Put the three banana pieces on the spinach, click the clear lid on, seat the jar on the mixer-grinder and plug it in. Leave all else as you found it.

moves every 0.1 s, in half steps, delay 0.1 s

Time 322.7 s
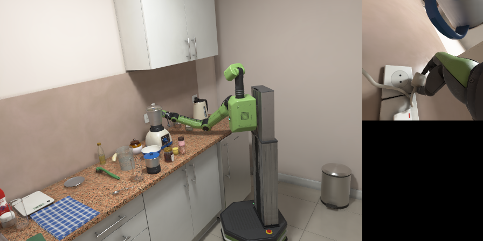C516 R417645821422494563451443434022t510519624i515568625m506546563r490543556e535680798

R493516499
R493520499
R492522498
R492524498
R492526498
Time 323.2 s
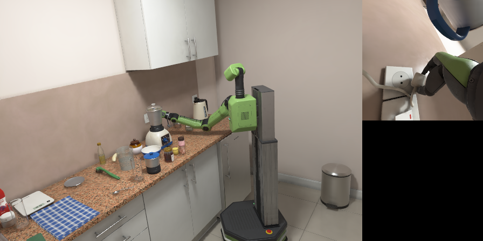C516 R416646820422494562451443434022t510519624i515568625m506546563r490543556e535680797

R495524498
R496522500t509533490
hold
hold
hold
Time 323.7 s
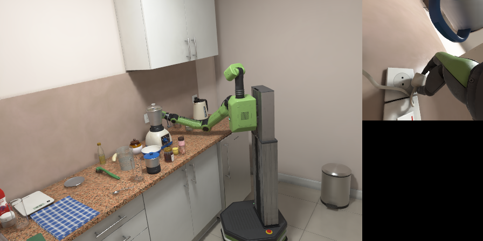C516 R416646819422494562452444433022t511519624i515568625m506546563r490543556e535681797

R494522501
R493524499
R493526499
R493526499
hold
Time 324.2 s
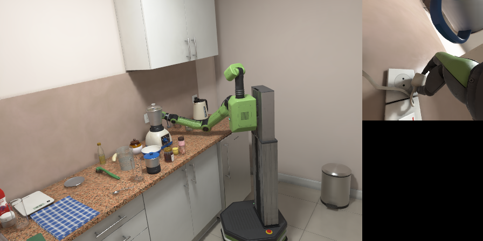C516 R415647818422493562452444433022t511519624i515568625m506546563r490543556e535681796

hold
R497512504498500497500
R500504504t509533490i506468487
R502496503499500498500
R504492503
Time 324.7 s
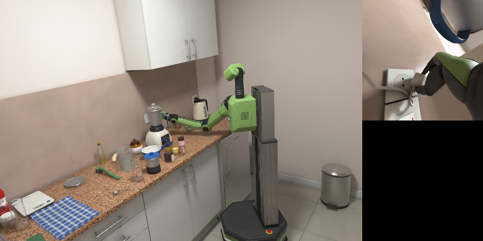C516 R416646819422493562452443433023t515519624i515568625m506546563r490543556e535681796

R509494495498498501500
R515498489495492503500
R516500491488488507500t501534489
R513498495480484509500
R510496497475480512500
